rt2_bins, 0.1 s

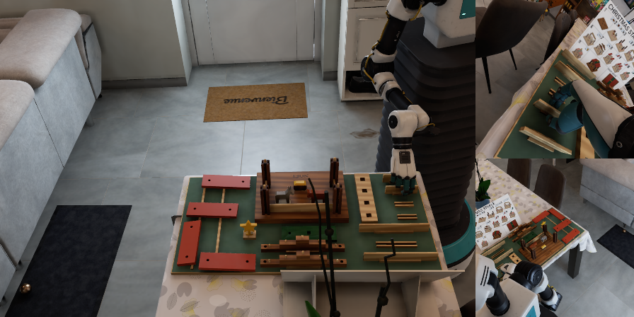R 344 -301 41, 0 0 -100, 96 -26 0, 21, tips 15 29 124, 24 65 126, 7 65 125, -10 40 66, -21 39 59. Base. Camera 1407 -979 1254, -75 9 -66, 20 98 -9

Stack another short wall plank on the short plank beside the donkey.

0 128 128 128 128 128 128 224 128 128 128 128 128 128 128 128 128 128 128 128 128 128 128 128 128 128
